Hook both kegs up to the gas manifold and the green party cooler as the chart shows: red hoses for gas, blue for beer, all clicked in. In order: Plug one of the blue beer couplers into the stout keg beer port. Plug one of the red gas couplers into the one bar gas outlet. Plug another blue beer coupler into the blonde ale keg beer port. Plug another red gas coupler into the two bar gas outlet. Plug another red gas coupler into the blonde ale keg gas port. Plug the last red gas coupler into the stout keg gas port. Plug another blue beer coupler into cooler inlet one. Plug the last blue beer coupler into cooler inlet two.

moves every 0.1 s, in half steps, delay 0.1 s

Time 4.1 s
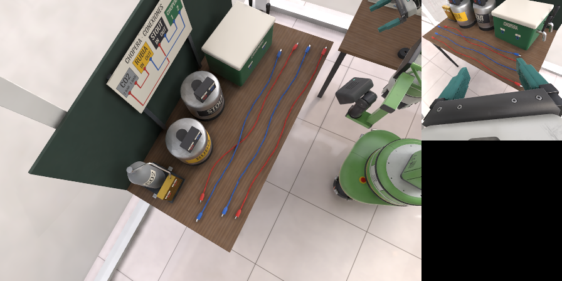C572 R634759447415551487483497599094e715803431

hold
R500494500
R500482500e500482500
R500466500e500466500
R500454500e500454502
R500452500e500452504
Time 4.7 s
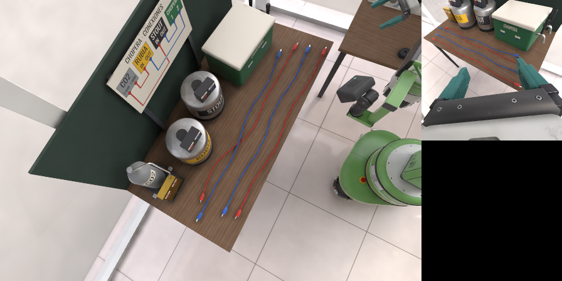C572 R634754447415551487483497599094e715798431

R500456498e500458502
R500462500e500462500
R500462500e500464500
R500462500e500464500
R500462500e500464500
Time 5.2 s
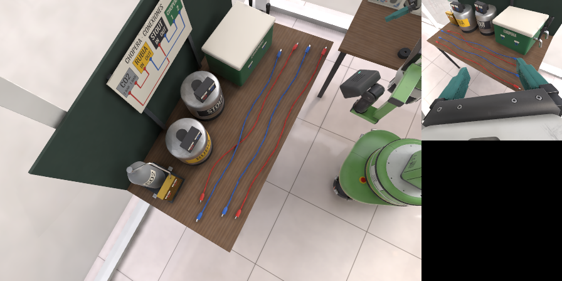C572 R634743447415551487483497599094e715787431

R500470500e500470496
R500484500e499484494
hold
hold
hold
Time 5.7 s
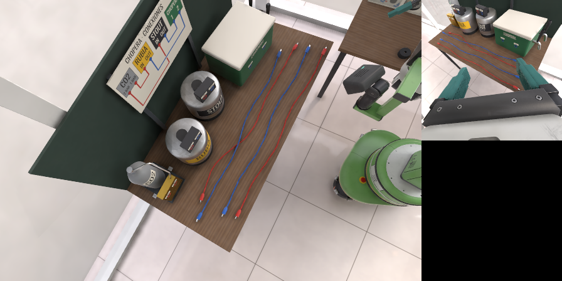C572 R634738447415551487483497599094e715781430

hold
hold
B501503502
B504509507
B507516512
B509523517
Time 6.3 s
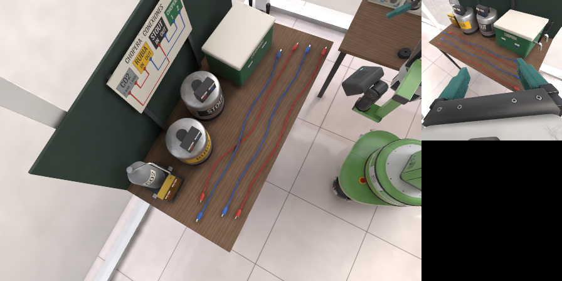C572 R632738445415551486482497598094e712781429

B512530523
B515537528
B517543532
B519549536
B520554540
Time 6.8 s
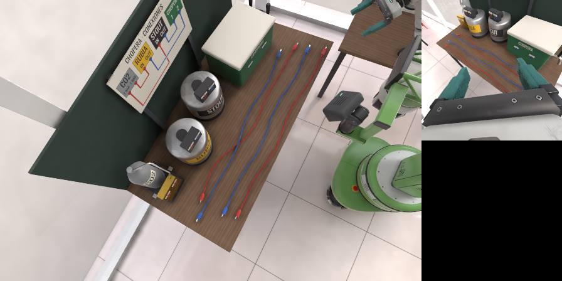C572 R604738425417551478473497596094e686781417

B522557543
B523560545
B524563547
B524565548
B524565548
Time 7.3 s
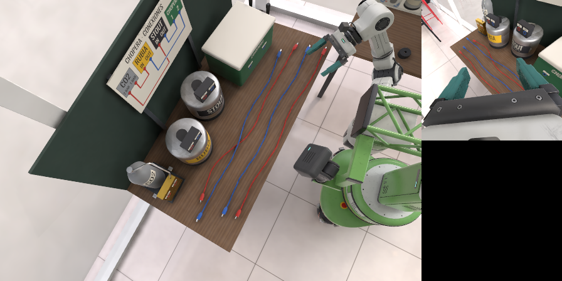C572 R560738384422551464457497590094e642781390

B525565548
B524563547
B523561545
B522558543
B521554540
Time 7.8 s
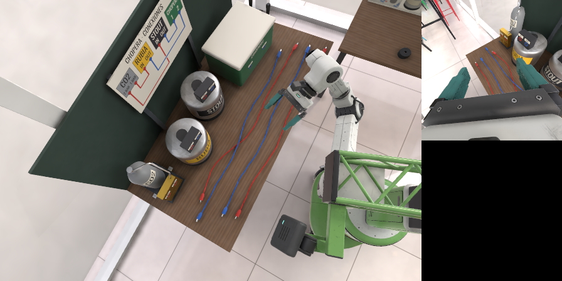C572 R521738332429551451442497581094e600781352

B519550537
B517544533
B515538528
B513531524
B510525519
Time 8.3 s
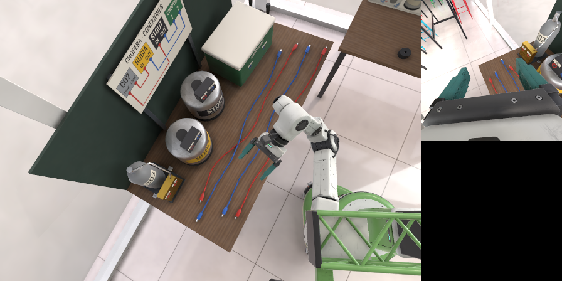C572 R498738288437551442431497572094e574781320

B507518513
B504510507
hold
hold
hold
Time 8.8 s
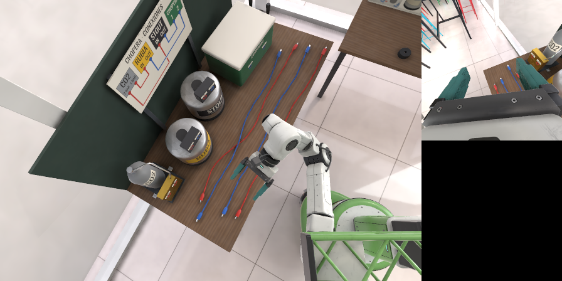C572 R492738274439551439428497569094e567781309

hold
hold
R498500496500498500500
R493498489500496502500e500496502
R486498482499492506500e502494502
R480496472497488508500e500492502
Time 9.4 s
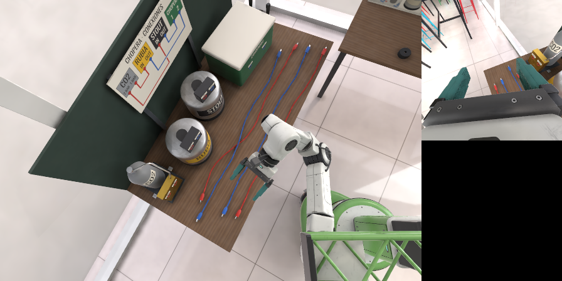C572 R491738273440551438427497568094e567781309

R474496465497484508500e500490504
R469498457495482511500e498486504
R464498452494480513500e497488504
R461500448490480513500e497488504
R459502447488482514500e498486504
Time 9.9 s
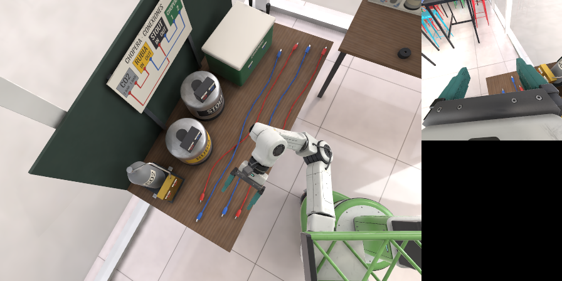C572 R484737263446543428418492557094e566777310

R455504445486484514500e503484506
R451508448482488514500e500482504
R448516452479492513500e502484504
R444522456479498511500e500482504
R443532463481504506500e500484504
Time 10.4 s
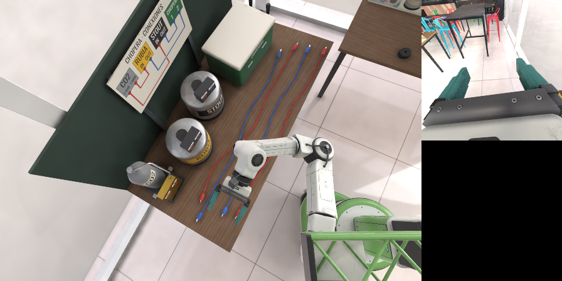C572 R471739249452526416412489547094e566772311

R440544473480510504500e504480503
R440558485482516502500e508480503
R441572495488522497500e508480503
R446586505493526493500e510480503
R451600514497530488500e510476503
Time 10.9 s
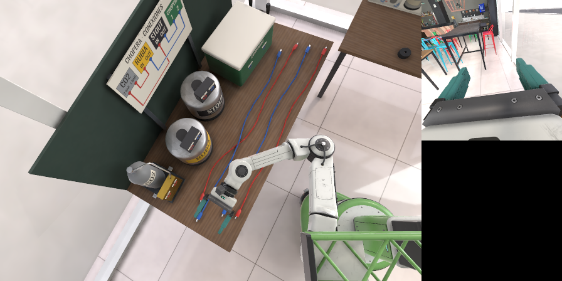C572 R456753242443511418418495557094e567767313

R462614523502532486500e508478501
R473622529508532483500e510480501
R488626534511530478500e508478501
R500630536515528476500e508478501
R515626538517526476500e508478501
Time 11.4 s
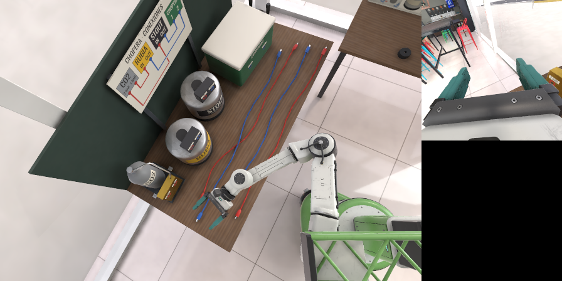C572 R446783248426522437436504577094e569763313

R525618537519522475500e510476501
R530606535519518475500
R534592530517516478500
R535578526514512480500
R531560520512508482500e506486501
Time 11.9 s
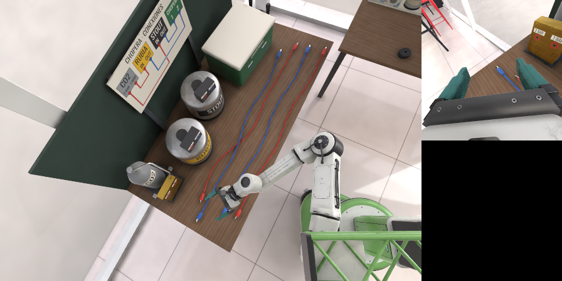C572 R453814258423547458453502588094e572758313

R524542515508506487500e500490500
R517526508505504491500e500494500
R507510505
hold
hold
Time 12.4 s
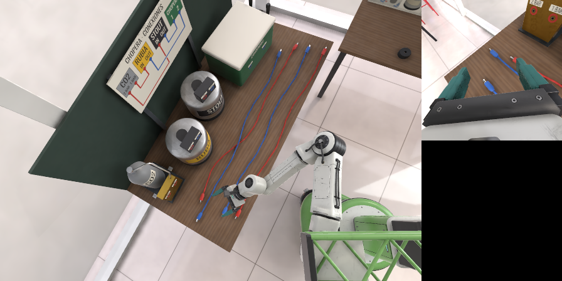C572 R458824262426557465458500591094e573757313

hold
hold
hold
R498500498
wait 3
R494502499500496500460
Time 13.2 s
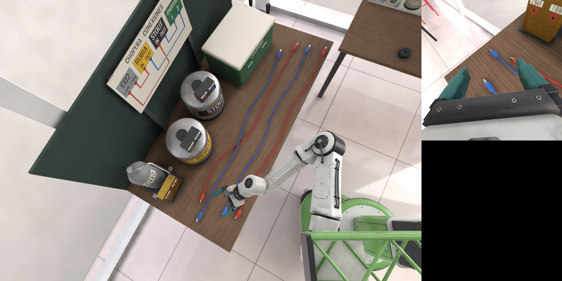C572 R458824261426557465457500591094e572757313

R485510496500490500460
R471520493502480500460
R461528493502474500460
R451534492500468500460
R446540490500464498466
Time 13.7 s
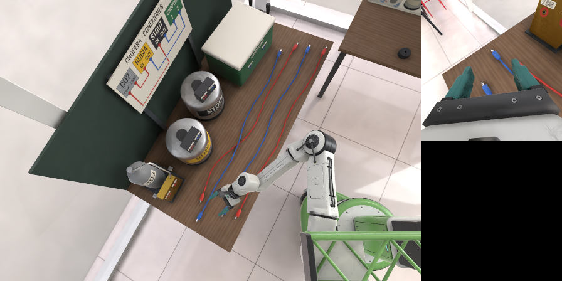C572 R452828260431558456446499584072e562756315

R444542491502462498500
R447538492502464500500
R451536494500466500500
R457532493500470500500
R467524494500478500500
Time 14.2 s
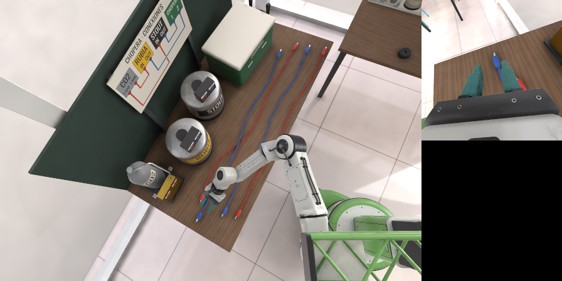C572 R439838258448558438423500564038e535757313

R479514496502486500500
hold
R498500500
hold
hold
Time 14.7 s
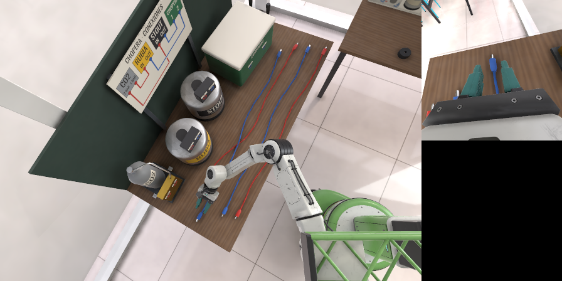C572 R433842257458559431415499552038e525759310

R495508493
R490518483
R482534470498500500500
R477544462e472536483
R482546466
R487542477
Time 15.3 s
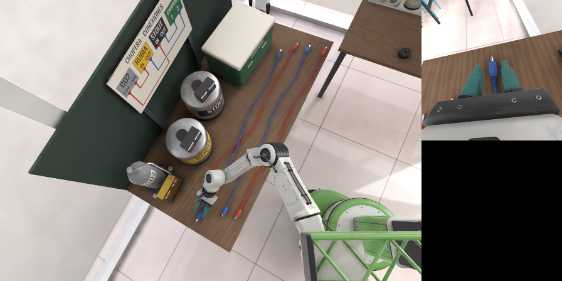C572 R429849251458558430415500552038e521765308

R493536489
R495526493
R500512498
R500506498
hold
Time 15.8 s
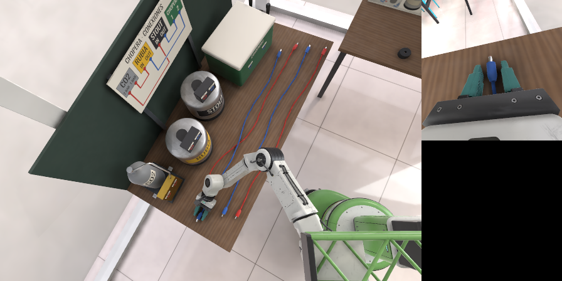C572 R427856248458558430415500552038e518772305

R500506498502502500462
hold
hold
R500506498500500500500
hold
hold
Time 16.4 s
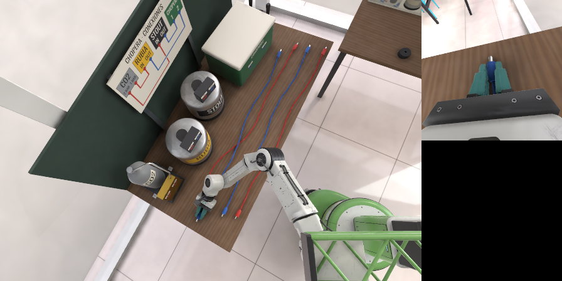C572 R428856248457558430415500552018e518772305

hold
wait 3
R502494500
R502478504
R505446509
R510420513500502500500
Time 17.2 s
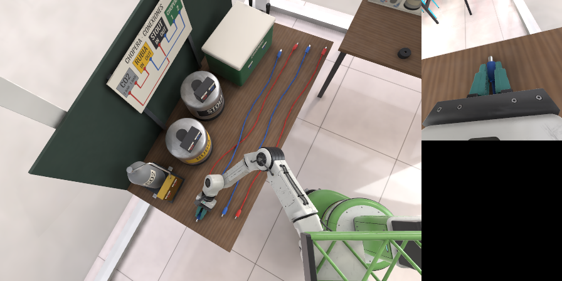C572 R428855248457558431415500553017e519770306

R508402517500508500500
R506394517500516500500e539418521
R504392518500526500500e547416520
R504392516500532500500
R505396522500536500500
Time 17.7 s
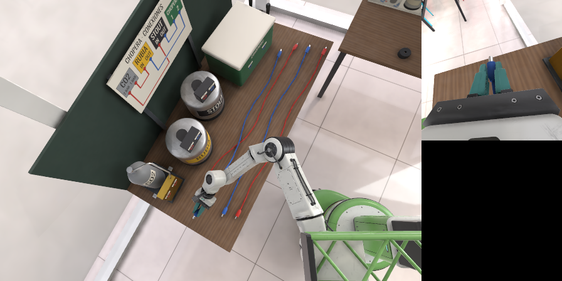C572 R429829253449558437422500562017e528750312

R506402530498538500500
R512412547498538500500
R518426564500536500500
R526446583500534502500
R530466597500532502500
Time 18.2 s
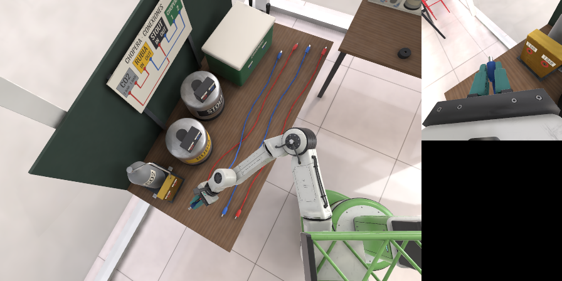C572 R432805263431559457448500585017e544733313

R533482605500528500500
R533490609500526500500
R535494609500526500500
R535496609500524500500
R535496609500524500500
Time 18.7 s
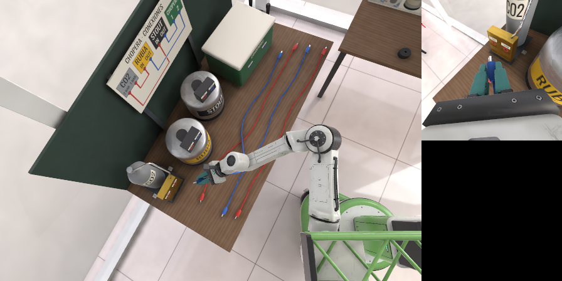C572 R441799291422558477472500596017e563730313

R535494609500524500500
R535494607502524500500
R535494609502526500500
R537494608500526500500
R537494608500524500500
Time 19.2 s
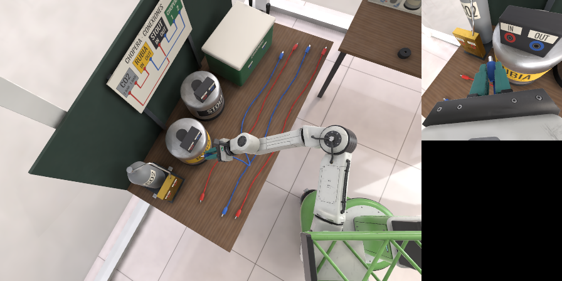C572 R449798318419558493492500600017e574729311

R535496609500524500500
R535494609500526500500
R537494608500526500500e502494498
R537494608502524500500e498490498
R537494608502524500500e494496501
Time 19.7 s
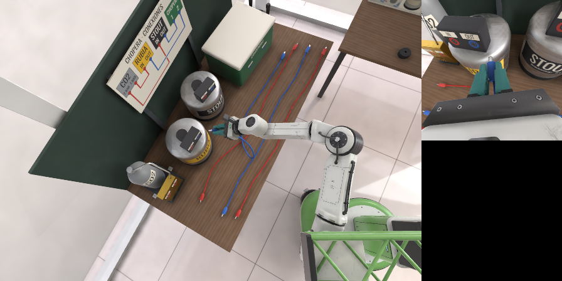C572 R460797350420558514517501598017e578729310

R539494608500526500500e488500503
R539494608500526500500e486502504
R537494604502524500500e481504506
R534494599500524500500e477504507
R531494589500522500500e475506507
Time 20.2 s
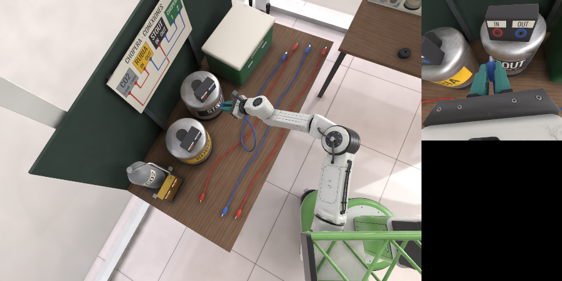C572 R469795376424558530537500593017e574728310

R522496564500516500500
R515496538502510500500
R508498517
hold
hold
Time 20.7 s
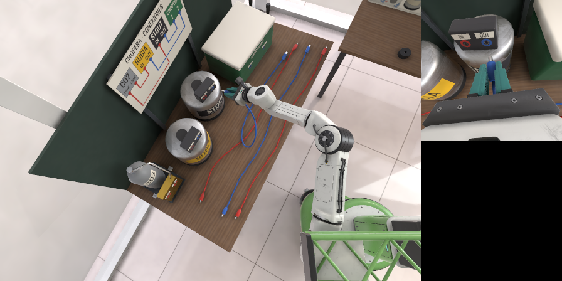C572 R475794394429558541550500587017e570730311

hold
hold
R494502499498502498500
R488504499498506498500
R480506498500512500500
R473508497500516500500
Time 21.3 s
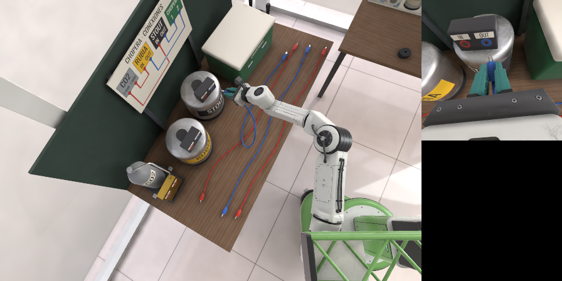C572 R474795394431559542552500585017e568729312

R468510498500518500500
R468510502500518500500
R473506507500512500500
R479500511
R491498507
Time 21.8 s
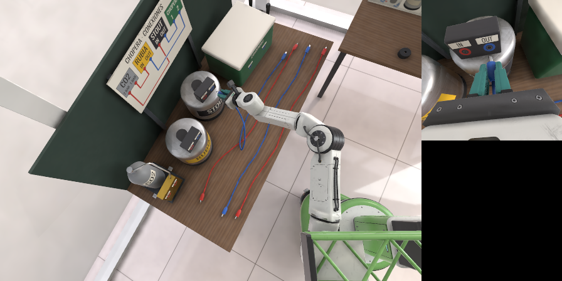C572 R466797395437559551564501577017e563731313

hold
hold
hold
hold
hold
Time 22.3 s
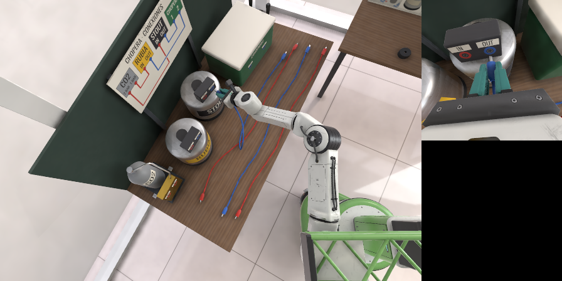C572 R465797396437559552564500577017e561731313

hold
hold
R497500504500502500500
R491500509
R489500509
R489498509
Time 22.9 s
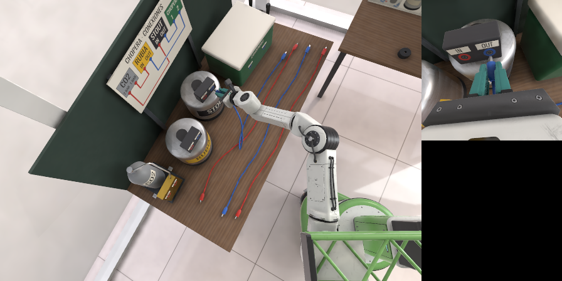C572 R463797397438559552564501577017e560732313

R489498509
R487500512
R485500512
R486500514
R482500514
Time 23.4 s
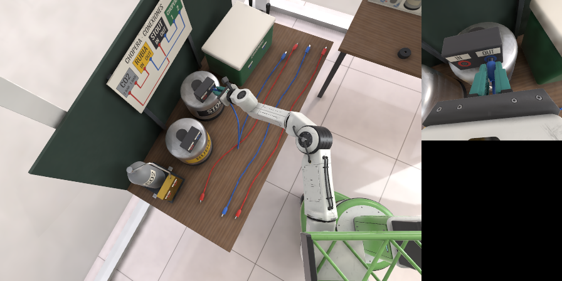C572 R461797399438559552564501577017e554732313

R482500514
R484500514
R485500512
hold
R489500509
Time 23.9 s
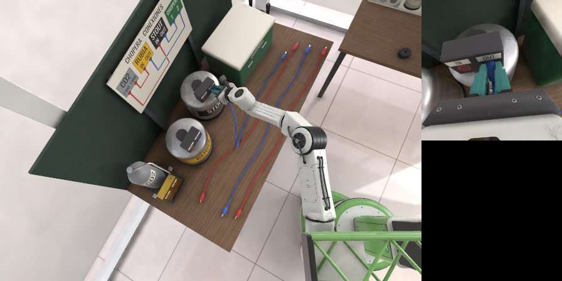C572 R458797401438559551564501577017e550732313

R497500504
R502500498
R504500498
R504500498502500500500
hold
